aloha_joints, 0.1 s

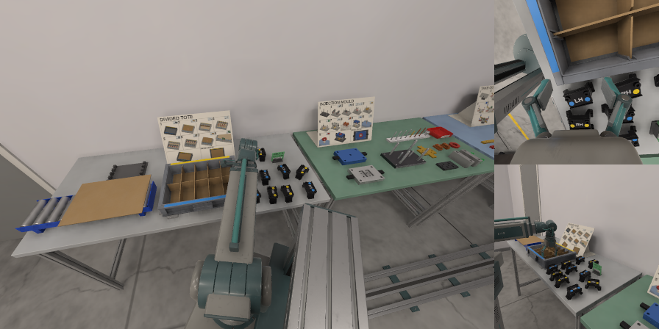R joints 76 94 8 3 9 -98 -94, 197 -431 104, 14 10 -98, 33 -94 -5, 84. Torso joints 656. Base. Camera -19 93 799, 23 -67 -70, -95 -32 0
[1.323, 1.640, 0.008, 0.003, 0.165, -1.705, -1.635, 0.87, 0.656, 0.000, 0.000, 0.000]

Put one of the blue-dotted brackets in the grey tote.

[1.451, 1.617, 0.013, 0.009, 0.171, -1.721, -2.037, 0.87, 0.656, 0.000, 0.000, 0.000]
